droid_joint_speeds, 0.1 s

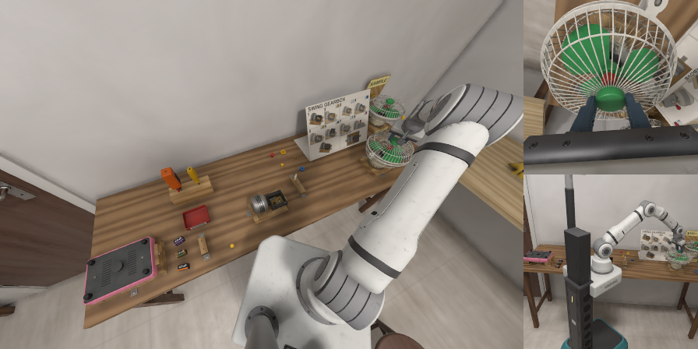R joints 21 47 77 1 30 -1, 754 -260 207, 40 -14 -91, 34 94 0, 41. Torso joints 575. Base. Head 17 56. Camera -8 171 795, 54 17 -82, 30 -96 0

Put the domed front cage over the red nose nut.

[0.00, 0.02, 0.04, 0.00, -0.06, 0.00, 0.72, 0.000, 0.000, 0.000, 0.00, 0.00, 0.00]
